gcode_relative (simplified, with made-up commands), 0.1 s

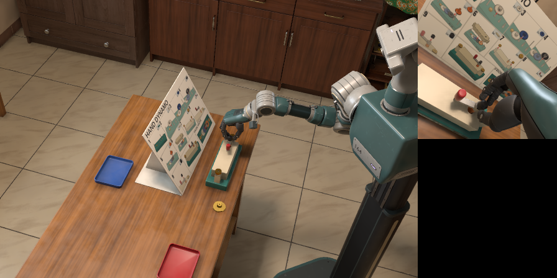R 289 -477 125, 1 -3 -100, 77 -64 3, 15, tips 15 30 124, 24 61 126, 6 60 125, -10 43 56, -22 42 51. Base. Camera 983 747 1481, -31 -64 -70, -92 39 6

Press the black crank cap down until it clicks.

G91 G1 X-0.3 Y0.7 Z7.8 A-0.1 B-0.5 C0.1 S26.0
M100 (thumb) 0.0 1.2 0.0
M100 (ring) 0.0 -1.0 2.0
M100 (little) 0.5 -1.5 4.6
